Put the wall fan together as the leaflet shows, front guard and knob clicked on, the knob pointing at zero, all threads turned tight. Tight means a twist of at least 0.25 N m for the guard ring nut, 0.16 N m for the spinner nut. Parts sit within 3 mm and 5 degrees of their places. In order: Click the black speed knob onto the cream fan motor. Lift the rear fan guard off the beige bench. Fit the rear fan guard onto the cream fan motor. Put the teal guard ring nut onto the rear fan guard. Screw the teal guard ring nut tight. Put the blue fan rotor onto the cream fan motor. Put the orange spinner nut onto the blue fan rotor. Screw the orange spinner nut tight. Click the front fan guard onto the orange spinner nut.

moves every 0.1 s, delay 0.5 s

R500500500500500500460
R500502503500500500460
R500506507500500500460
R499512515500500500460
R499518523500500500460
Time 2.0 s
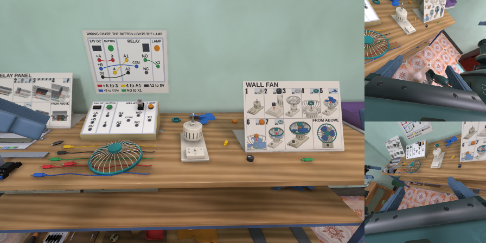C526 R562519293448549570585525546110e637551246 L451527305570561536560476424110e374549253 E498526

R499524532500500500467
R499529540
R499532544500501500500
R498534547499502500500
R498535547498504499500
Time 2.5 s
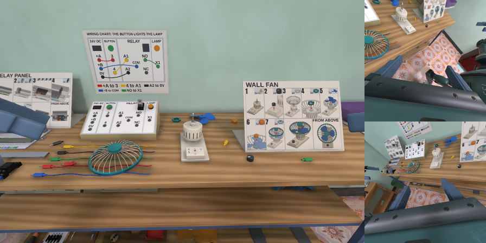C526 R562524299447549569585525547071e636556249 L451527305570561536560476424110e374549253 E498526

R500535547495507498500e498497511
R502535547492512497500e491501527
R502536546489516496500e483508540
R503537544487520495500e476511546
R505537543486523494500e469512548
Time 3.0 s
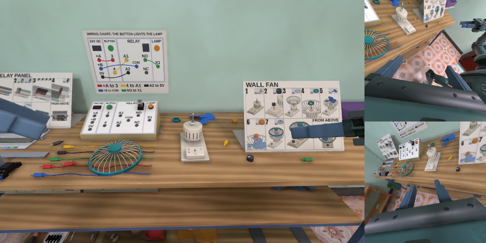C526 R561542323449551569586526544047e634563251 L451527305570561536560476424110e374549253 E498526

R506537541486526493500e466508546
R506537540486527493500
R507536538488527493500
R508536536489527492500
R508532531491524492500e472492527
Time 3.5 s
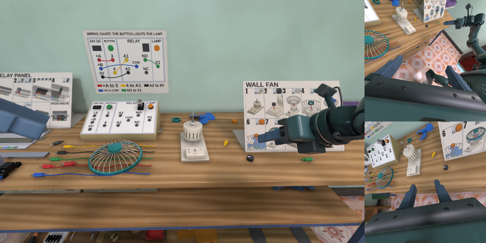C526 R562562347475569568597524511047e623568272 L451527305570561536560476424110e374549253 E498526

R507526525494520493500e481484521
R506519519496516495500e486484516
R504513513497511497500e489490511
R503507507499506498500e493495506
hold
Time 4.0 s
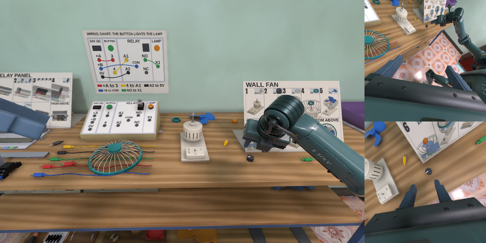C526 R565583368519583552590505458047e605568290 L451527305570561536560476424110e374549253 E498526

hold
hold
R501500501
R502504503
R503510506
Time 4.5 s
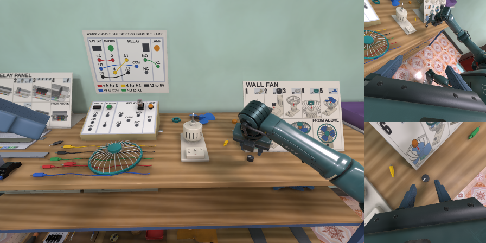C526 R567588373530584546584500446047e600564296 L451527305570561536560476424110e374549253 E498526

R505518509
R507523511
R507523512
R506519511
R504513507
R503507504
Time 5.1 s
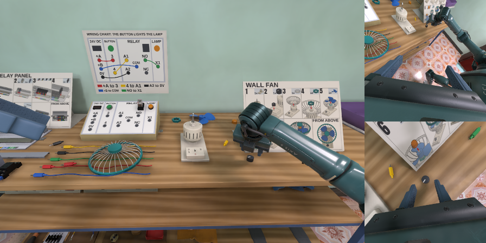C526 R568592376530584546584500446047e600565295 L451527305570561536560476424110e374549253 E498526

R501503502
hold
hold
hold
R500500500500500500460
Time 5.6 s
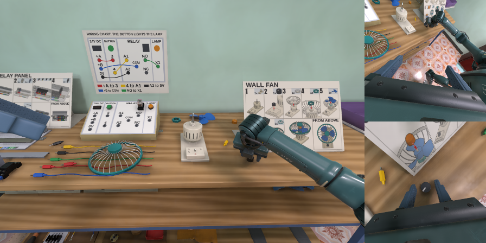C526 R571601380530584546584500446047e599568295 L451527305570561536560476424110e374549253 E498526

R500500500500500500460
R500500500500500500460
R500500500500500500465
hold
hold
hold
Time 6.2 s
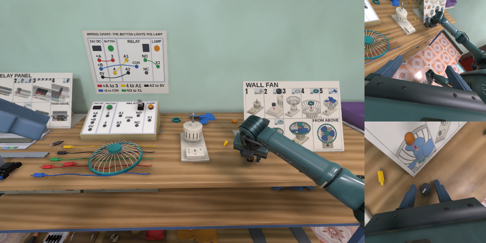C526 R571601380530584546584500446039e598568295 L451527305570561536560476424110e374549253 E498526

hold
R499494500
R497487500499498501500
R492480500498493501500
R487477500497489500500
R481475500496483501500
R474474500495477502500
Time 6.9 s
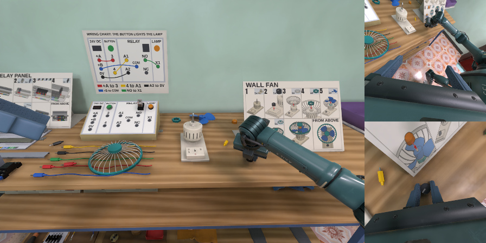C526 R571601380530584546584500446025e598567295 L451527305570561536560475424110e374549253 E498526

R469478501496473502500
R465484501497471502500
R462490500498470502500
R460494500499469502500
R460497501501468502500
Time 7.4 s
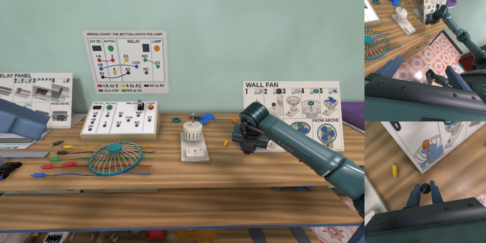C526 R562588380516587546595499470025e598561298 L451527305570561536560476424110e374549253 E498526

R460500500502469502500
R461503500504470502500
R462504500505471503500
R469504500505475503500
R475504499505480503500
